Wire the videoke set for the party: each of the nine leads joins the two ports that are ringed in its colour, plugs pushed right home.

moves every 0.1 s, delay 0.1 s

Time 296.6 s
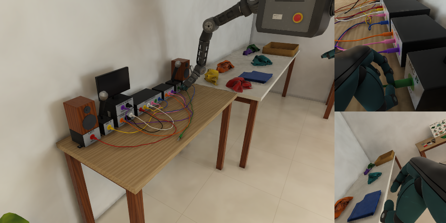C527 R752588619448544573576484563008t518530606i518564608m507543575r490540566e737562481 L528673682459587526548496588000t518463606i523446608m507455563r490457556e576546675

L497498503t501495497i498505496m500501503r500500502
L498498503t500502500i496497498m500501506r500501505
L499497502t500506500i496491499m500502510r500501505
L503489499t500508502i497490500r500501506
L507479495t500508502m500500506r500501505
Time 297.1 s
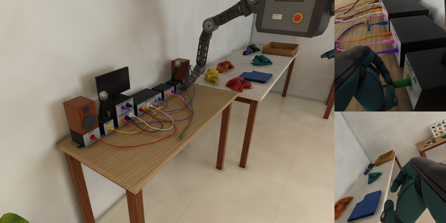C527 R752588619448544573576484563008t518530606i518564608m507543575r490540566e737562481 L528672682458587526548496588002t517466606i519441607m507457570r490458561e576543676

L512473488t500503500r500501504
L516473481500498500500t500500499
L516482475499490500500
L513491471499481499500
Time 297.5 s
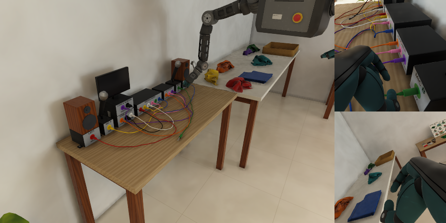C527 R752588619448544573576484563008t518530606i518564608m507543575r490540566e737562481 L533661676458587526546496589009t517470607i518436608m507456574r490459566e576531684

L512497463499475499500i500501500e496496497
L512499457499472499500
L513500453498470499500e497500496
L513499454499470499500e498500497
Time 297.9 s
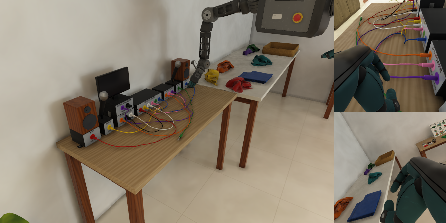C527 R752588619448544573576484563008t518530606i518564608m507543575r490540566e736562481 L538660659452588507510497599009t517470607i518436608m507456574r490459566e574530683

L513499455499471499500e497501495
L512499453499471499500e495502492
L513499455499471499500e494503491
L511499457499472499500e491503486
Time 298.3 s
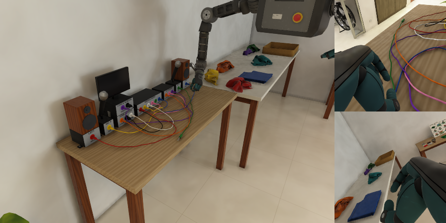C527 R752588619448544573576484563008t518530606i518564608m507543575r490540566e737562481 L545659639455588486467498594009t517470607i518437608m507456574r490459566e572531680

L509499465499478499500e490502484
L506499475499484499500e491501485
L504500487500491499500e495501492
hold
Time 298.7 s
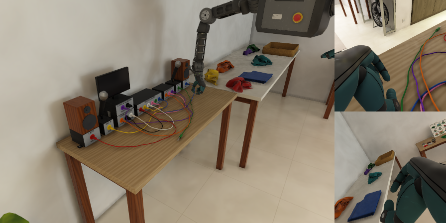C527 R752588619448544573576484563008t518530606i518564608m507543575r490540566e737562481 L549659625462588472441500581009t517470607i518437608m507456574r490459566e569532674

hold
hold
B499500501
B496499508
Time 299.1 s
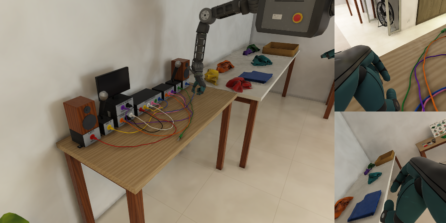C527 R751588619448544573576484563008t518530606i518564608m507543575r490540566e736562481 L549659624462588472440500580009t517470607i518437608m507456574r490459566e569532674

B490497520
B482495535
B475494549
B469494560
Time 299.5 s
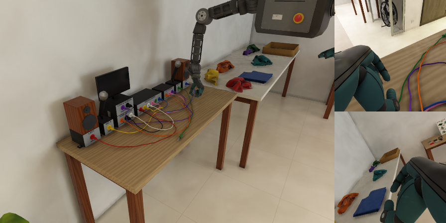C527 R744588621441544568569484570008t518530606i518564608m507543575r490540566e742562482 L541659607465588469433500574009t517470607i518437608m507456574r490459566e557532659

B464494568
B461495573
B461498574
B462500572
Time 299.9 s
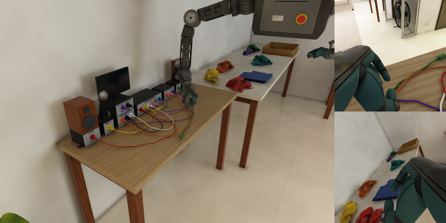C527 R723588623428544554553485583008t518530606i518564608m507543575r490540566e750562487 L528659566473588462419500558009t517470607i518437608m507456574r490459566e533532620

B465501566
B470503558
B476504547
B483503534
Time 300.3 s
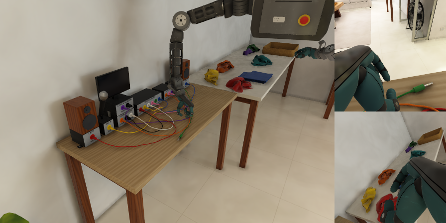C527 R704588623420544540538484591008t518530606i518564608m507543575r490540566e755562494 L522659533480588458410500543009t517470607i518437608m507456574r490459566e517532586

B491502519
hold
hold
hold
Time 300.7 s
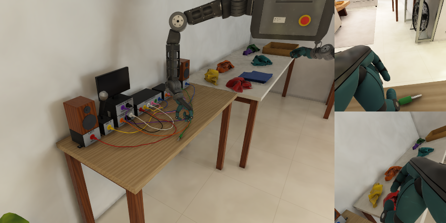C527 R700588623419544538535484593008t518530606i518564608m507543575r490540566e755562495 L521659527481588457408500540009t517470607i518437608m507456574r490459566e514532580

hold
hold
hold
hold
L500510500
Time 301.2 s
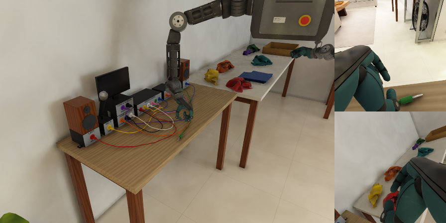C527 R700588623419544538535484593008t518530606i518564608m507543575r490540566e755562495 L521659527481588457408500540009t517470607i518437608m507456574r490459566e514532580

L500521500
L502530499
L500533500
L500529500
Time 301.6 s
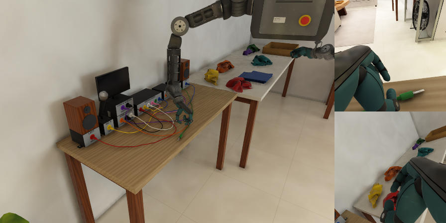C527 R700588623419544538535484593008t518530606i518564608m507543575r490540566e755562495 L521669527481588457408500540009t517470607i518437608m507456574r490459566e518542574

L500522500
L500512500
hold
L500500500500499500500
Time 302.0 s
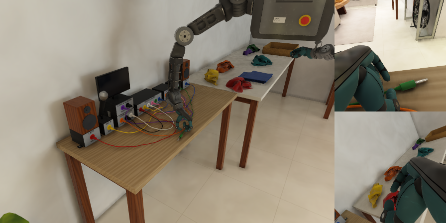C527 R700588623419544538535484593008t518530606i518564608m507543575r490540566e755562495 L521676527481588457408500540009t517470607i518437608m507456574r490459566e522549571

hold
L500500500500500500500
L499501500t500495500i500505500
L497507496500501500500
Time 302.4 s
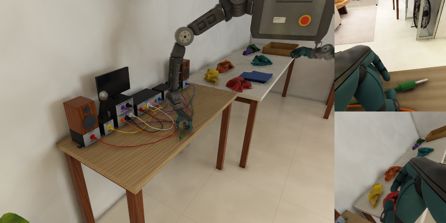C527 R700588623419544538535484593008t518530606i518564608m507543575r490540566e755562495 L521676527482588457408500540009t517470607i518437608m507456574r490459566e522549571

L496512491500501500500i501505500
L497514491500501500500t500498500i501505500
L498512496i501505500
L499507500500501501500t500498500i500505500
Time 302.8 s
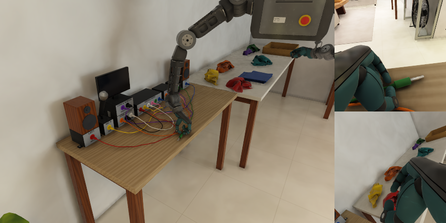C527 R700588623419544538535484593008t518530606i518564608m507543575r490540566e755562495 L520681524481588457409500541000t517465606i519443608m507456574r490459566e526555568

Lt500498501i500505500
Lt500501500i500501500
Lt500498499i500503499m500500498r500500499
Lt500496498i501505498m500500497r500500497
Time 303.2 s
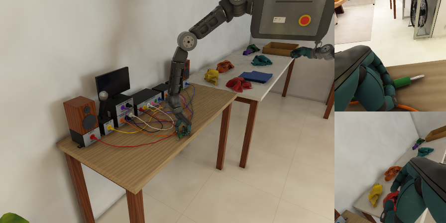C527 R700588623419544538535484593008t518530606i518564608m507543575r490540566e755562495 L520682524480588457409500541000t518464606i519446607m507456574r490459566e526555568

hold
Lm500500497r500500497
Lm500500497r500500497
L500502500
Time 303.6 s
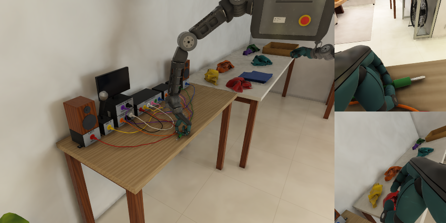C527 R700588623419544538535484593008t518530606i518564608m507543575r490540566e755562495 L520682524480588457409500541000t518464605i519447607m507456571r490459562e526555568

L500499500m500500497r500500497
L500495501
L500489500m500500497r500499497
L500484500t500497499i500503499m500500497e489483508
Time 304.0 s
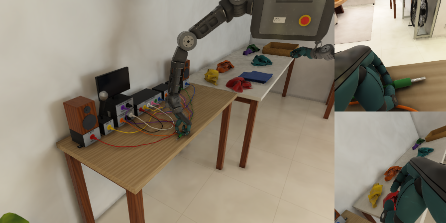C527 R700588623419544538535484593008t518530606i518564608m507543575r490540566e755562495 L520680524480588457409500541000t517464606i519447608m507456567r490459559e524552568

L500483500i500502499m500500499r500499500e489482509
L500485500m500500501e491484507
L500491500r500500502
L499496500
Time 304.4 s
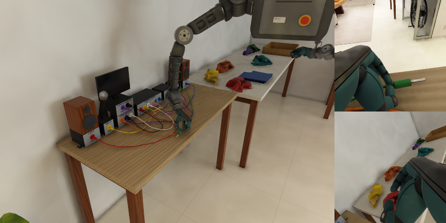C527 R700588623419544538535484593008t518530606i518564608m507543575r490540566e755562495 L520674524480588457409499541000t517464606i519447608m507456566r490458558e520546571

L500499500500500499500
L500500500
hold
hold
